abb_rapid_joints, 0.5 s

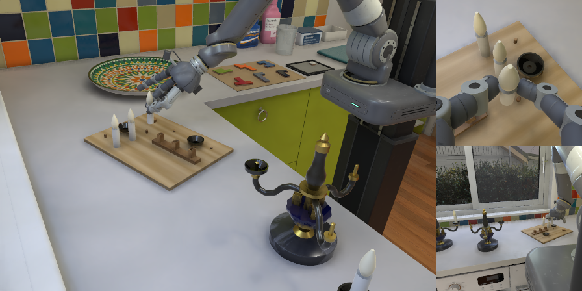R joints -4 35 -29 119 -31 -33 141, 704 -206 119, 75 -14 -64, -19 -98 0, 16, tips 0 -22 175, 30 100 175, 0 17 177, -30 99 175. Torso joints 835. Camera 1015 836 609, -40 -76 -50, -90 44 5
MoveAbsJ [-3.8,35.3,-28.9,118.6,-31.1,-33.2,141.0], vmax, fine, tool0;
g_MoveTo 15.6;
Set_thumb [0.0,-21.9,175.1];
Set_index [30.3,99.7,174.8];
Set_middle [0.0,17.0,176.7];
Set_ring [-30.3,99.4,174.9];
Set_torso [834.9];

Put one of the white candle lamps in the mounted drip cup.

MoveAbsJ [-13.8,26.0,-29.4,126.8,-31.3,-30.7,137.2], vmax, fine, tool0;
g_MoveTo 0.6;
Set_thumb [0.0,-11.9,171.5];
Set_index [30.3,99.3,175.0];
Set_middle [0.0,2.3,171.2];
Set_ring [-30.3,99.1,175.1];
